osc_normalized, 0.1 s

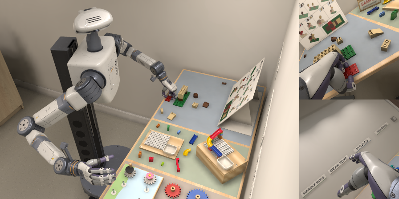R 253 -555 328, 93 35 9, 29 -87 39, 96, tips 15 -12 123, 21 106 124, 4 106 125, -13 107 122, -28 104 102. L 400 243 -4, -5 -13 -99, -95 32 0, 16, tips 17 -24 106, 18 -67 108, 6 -44 71, -10 -40 63, -21 -39 57. Base. Camera 529 -1186 1206, -14 75 -64, 99 15 -4

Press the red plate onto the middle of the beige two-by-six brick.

[0.000, 0.000, 0.000, 0.000, 0.000, 0.000, -1.00, 0.000, 0.000, 0.000, 0.000, 0.000, 0.000, 0.000, 0.000, 0.000, 0.000, 0.000, 0.000, 0.000, 0.000, 0.000, 0.000, 0.000, 0.009, 0.000, 0.000, 0.000, 0.98, 0.000, 0.000, 0.000, 0.000, 0.000, 0.000, 0.000, 0.000, 0.000, 0.000, 0.000, 0.000, 0.000, 0.000, 0.000, 0.000, 0.000, 0.000]
